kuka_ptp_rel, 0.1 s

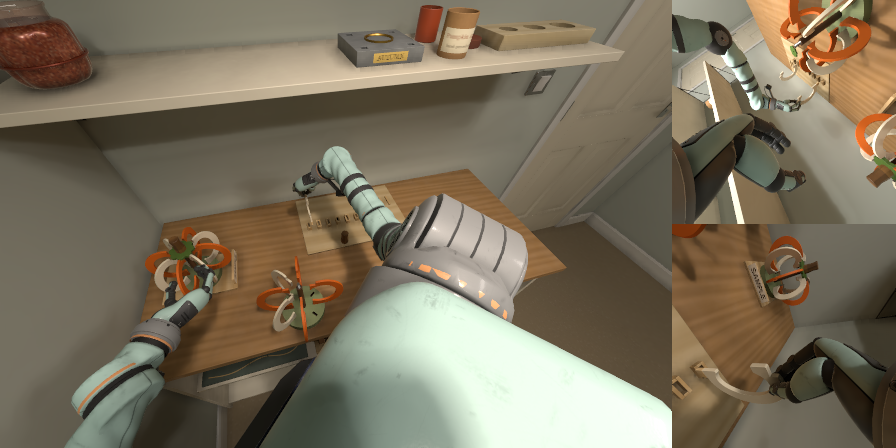R joints 13 33 29 74 77 -81 -65, 469 -541 177, 35 -33 -88, 69 73 0, 1, tips 12 31 105, 18 44 106, 3 46 105. L joints 26 17 -51 111 31 -39 -60, 411 -110 305, 90 -36 -25, 38 92 2, 35, tips 12 -15 104, 18 -63 105, 3 -63 105. Torso joints 440. Base. Head -57 49. Camera 36 -68 750, 36 -55 -76, -84 -55 0

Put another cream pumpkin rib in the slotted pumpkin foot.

R: PTP_REL {A1 -2.88, A2 -3.11, A3 0.50, A4 6.99, A5 -4.55, A6 0.01, A7 6.32}
R: GRIP(0.0)
L: PTP_REL {A1 -0.04, A2 0.04, A3 -0.03, A4 -0.08, A5 -0.03, A6 0.16, A7 -0.07}
L: GRIP(35.6)
